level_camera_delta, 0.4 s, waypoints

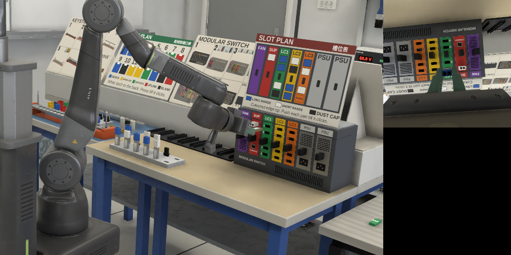R 198 418 1704, 63 35 69, -74 0 67, 18. Base. Camera 574, 2 24 97, 100 -7 0

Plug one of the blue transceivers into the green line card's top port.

R515500515501500500482 B500500500
